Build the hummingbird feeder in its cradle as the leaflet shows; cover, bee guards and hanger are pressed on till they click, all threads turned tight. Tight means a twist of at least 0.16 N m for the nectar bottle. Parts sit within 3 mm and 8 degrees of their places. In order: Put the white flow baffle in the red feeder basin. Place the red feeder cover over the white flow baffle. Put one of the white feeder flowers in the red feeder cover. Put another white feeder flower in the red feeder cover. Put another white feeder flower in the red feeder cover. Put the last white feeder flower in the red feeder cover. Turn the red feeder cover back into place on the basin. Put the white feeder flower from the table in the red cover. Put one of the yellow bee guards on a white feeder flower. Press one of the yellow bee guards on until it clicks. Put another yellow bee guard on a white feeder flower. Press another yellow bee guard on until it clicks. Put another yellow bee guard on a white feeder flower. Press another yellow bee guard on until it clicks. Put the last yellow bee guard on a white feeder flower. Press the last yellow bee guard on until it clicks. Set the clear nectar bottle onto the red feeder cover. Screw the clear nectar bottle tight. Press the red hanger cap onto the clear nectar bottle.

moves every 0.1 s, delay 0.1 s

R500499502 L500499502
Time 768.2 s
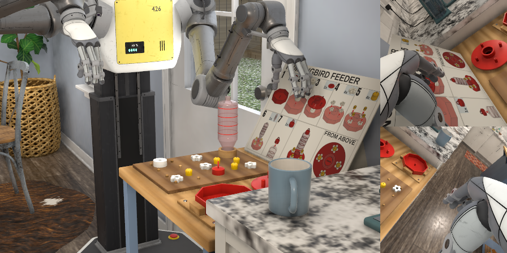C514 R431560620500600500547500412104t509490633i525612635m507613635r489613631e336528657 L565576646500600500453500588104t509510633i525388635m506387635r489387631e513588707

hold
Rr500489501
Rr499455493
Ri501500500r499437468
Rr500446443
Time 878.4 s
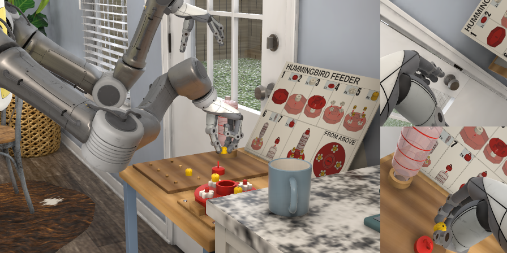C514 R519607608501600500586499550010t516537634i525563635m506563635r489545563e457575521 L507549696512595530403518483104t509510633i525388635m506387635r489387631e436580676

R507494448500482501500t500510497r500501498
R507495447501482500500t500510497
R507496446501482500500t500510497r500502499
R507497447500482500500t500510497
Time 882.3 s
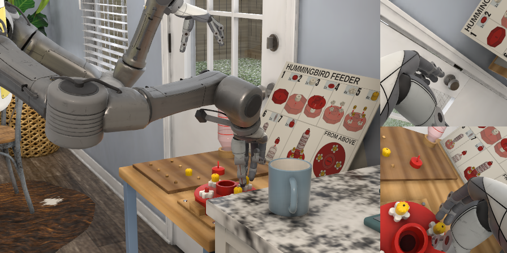C514 R528610559499600500538500593029t515528634i526573635m507573635r489545564e446554489 L507549696512595530403518483104t509510633i525388635m506387635r489387631e436580676

R500487505t500499500
R502488510r500500503
R505492516
R506498517
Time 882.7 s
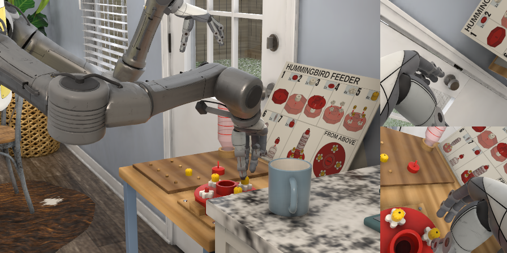C514 R528605561500600500538500593036t514525634i526577635m507577635r489544570e447552490 L507549696512595530403518483104t509510633i525388635m506387635r489387631e436580676

R504502512
R500504506
R498506502
R498507500
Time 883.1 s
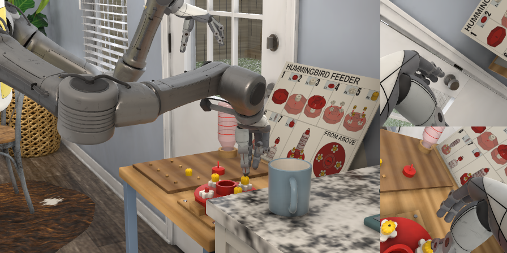C514 R530606566499600500538501593036t514525634i526577635m507577635r489544571e450554493 L507549696512595530403518483104t509510633i525388635m506387635r489387631e436580676

R499510500
R499513500
R499513500
hold
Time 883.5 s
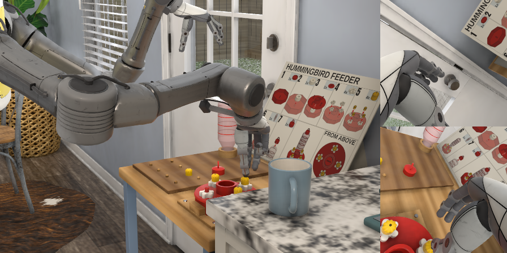C514 R530606566500600499538501593036t514525634i526577635m507577635r489544571e450554494 L506549696513595530403518483104t509510633i525388635m506387635r489387631e436580676

R499513500
hold
hold
R498507499t500500501
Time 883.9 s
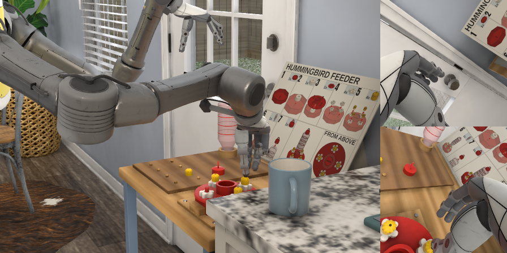C514 R530607566499600498538502592036t514525634i526577635m507577635r489544571e451554494 L506549696513595530403518483104t509510633i525388635m506387635r489387631e436580676

R498501499
R498493500502501499500
R495487504502505499500t500499501
R484484517501515499500
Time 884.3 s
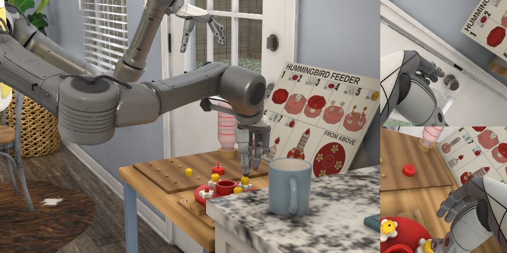C514 R530605566499600499539501592036t514525634i526577635m507577635r489544571e450554494 L507550696512595530403518483104t509510633i525388635m506387635r489387631e436580676

R472487532500524499500
R465493542500528500500t500500499
R463499546500529500500
R464504547500530500500
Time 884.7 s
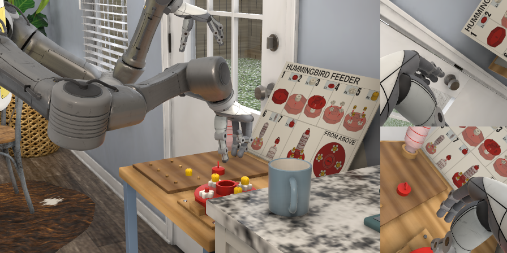C514 R519601578499600499568501574036t514525634i526577635m507577635r489544571e447555491 L506549696512595530403518483104t509510633i525388635m506387635r489387631e436580676

R464506546500530499500
R464510545500530499500
R465514543500530500500
R470521537499529500500
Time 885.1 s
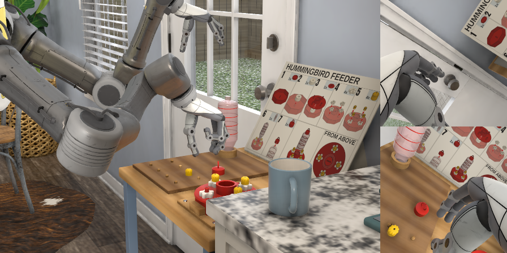C514 R504604596500600501593500538036t514524634i526577635m507577635r489544571e449571502 L507549696512595530403518483104t509510633i525388635m506387635r489387631e436580676

R477525529499528500500
R486524517499524500500
R493519508499517500500
R497511502498509500500
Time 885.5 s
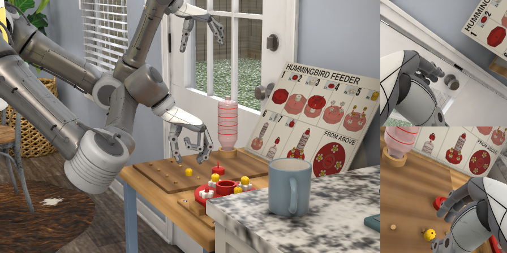C514 R496614606500600501600500501036t514524634i526577635m507577635r489544571e448587521 L507549696512595530403518483104t509510633i525388635m506387635r489387631e436580676

hold
hold
hold
R499507501t500501500i500498500m500498500e500499499
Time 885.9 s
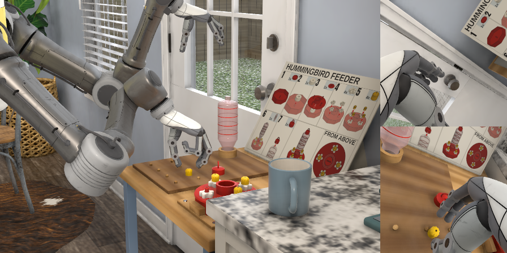C514 R495616606500600500600500497036t514524634i526577635m507577635r489544571e448589524 L507549696512595530403518483104t509510633i525388635m506387635r489387631e436580676

R499513501t501504500i500495500m500495500
R499513500
R499509500t501504500i500495500m500495500
Rt500503500i500495500m500495500
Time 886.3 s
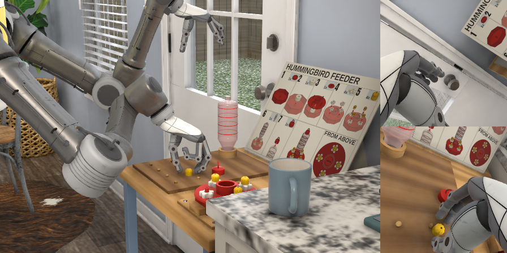C514 R495620606500600500600500497028t515528634i526572635m507573635r489544571e447590524 L507549696512595530403518483104t509510633i525388635m506387635r489387631e436580676

Rt500503500i500495500m500495500
Rt500503500i500495500m500495500
Rt501503500i500495500m500495500
Rt501503500i500495500m500495500
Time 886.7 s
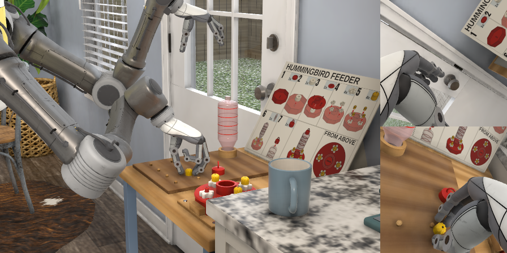C514 R495621606500600500600500497019t515531634i526567636m507567635r489544571e446590524 L507549696512595530403518483104t509510633i525388635m506387635r489387631e436580676

Rt501504500i500494500m500495500
Ri500494500m500495500
Rt500499500i500494500m500495500
R498500500500500501500t500502499i499498499m499499499
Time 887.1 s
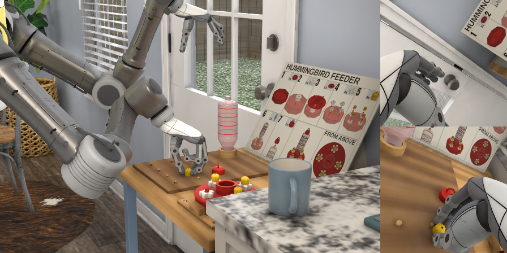C514 R495621606500600500600500497012t516533634i526561636m507562636r489544571e446590524 L507549696512595530403518483104t509510633i525388635m506387635r489387631e436580676

Rt501508498i499498498m499498498r500500499
R499499501t501514497i498497498m499497498r500500497
R499493500500501500500t501513497i499495498m500496498
R499484498500502500500t501511497i499494498m500495498r500500497
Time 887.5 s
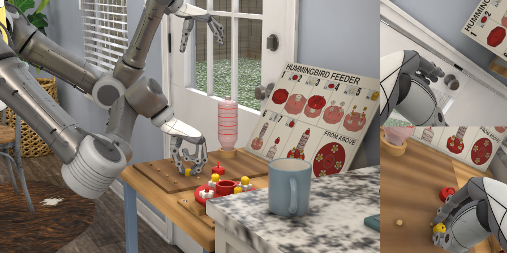C514 R495621606499600500600501497010t516535634i526561636m506561635r489544569e446590524 L507549696512595530403518483104t509510633i525388635m506387635r489387631e436580676

R501473490500506499500t500510497i499492497r500500497
R503467480500510499500t500510497r500500497
R504469467500512500500t500510497i498493498r500500497e504489487
R505476457499513501500t500511497i498494498r500501497e499489478
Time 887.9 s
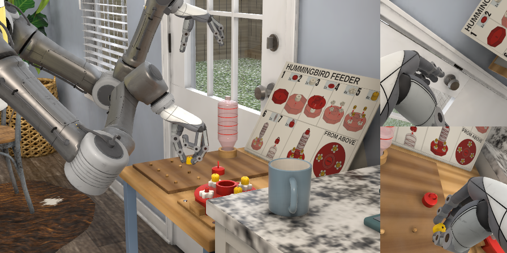C514 R496610600500600500599500486010t516535634i526561635m507561635r489544566e448588523 L507549696512595530403518483104t509510633i525388635m506387635r489387631e436580676

R506483451499513500500t500511497r500501497e493491474
R506488449499513500500t500511497r500501497e489492471
R506492448500513500500t500511497e487492470
R507494448500513500500t500511497r500501498
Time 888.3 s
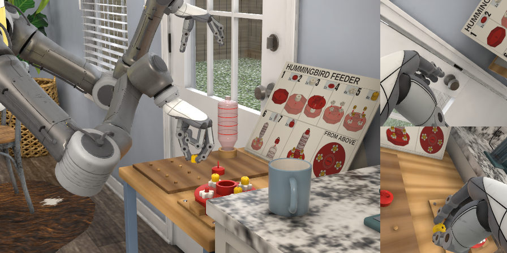C514 R500603580500600500595500468010t516535634i526561635m507561635r489545562e445584512 L507549696512595530403518483104t509510633i525388635m506387635r489387631e436580676

R506497448499513500500t500511497
R506498450499512500500t500511497r500502499
R505500455499512500500t500511497
R504502461499512500500t500511497e489494484
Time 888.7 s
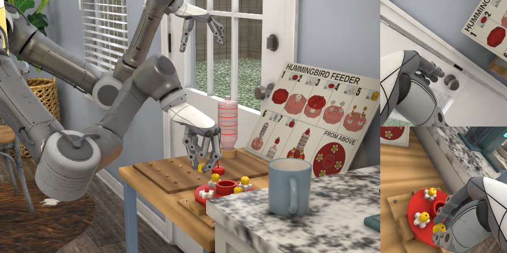C514 R504603558500600501588501452010t516535634i526561635m507561635r489546560e438582500 L507549696512595530403518483104t509510633i525388635m506387635r489387631e436580676

R503504473499511500500t500511497
R501505485499508500500t500511497
R500503494t500511497
R499501499499501499500t500511497
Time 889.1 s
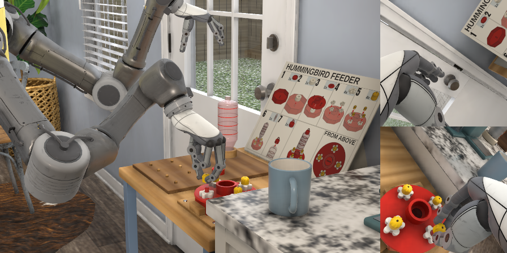C514 R505605548499600500580501440010t516535634i526561635m507561635r489547560e435581495 L507549696512595530403518483104t509510633i525388635m506387635r489387631e436580676

Rt500511497
Rt499511497
Rt499511497
Rt499511497
R499498501t499511497
R499498502t499511497
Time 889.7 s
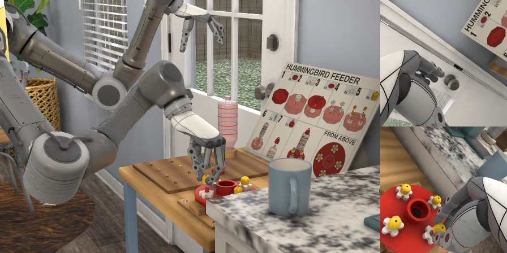C514 R505605548500600500580500440010t516535634i526561635m507561635r489547560e434581495 L507549696512595530403518483104t509510633i525388635m506387635r489387631e436580676

Rt499511497
Rt499511497
Rt499511497
Rt499511497
R499501500t499511497
R499506500t499511497
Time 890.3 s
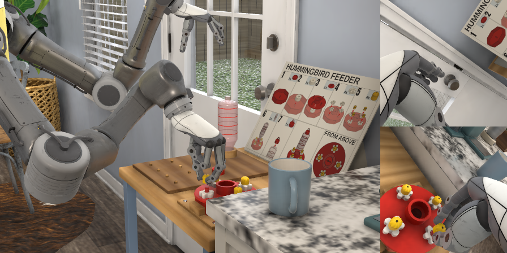C514 R505605548500600500580500440010t516535634i526561635m507561635r489547560e434581495 L507549696512595530403518483104t509510633i525388635m506387635r489387631e436580676

R499508500t499511497
R499506500t499511497
R499504500t499511497
R499504501t498511497
